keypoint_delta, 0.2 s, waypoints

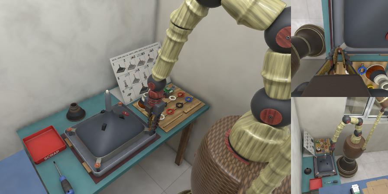R 71 765 702, 0 100 1, -70 -1 71, 15. Base. Camera 834, 3 63 77, 100 -5 0

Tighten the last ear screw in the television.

R499502503513499514486499484 B500500500
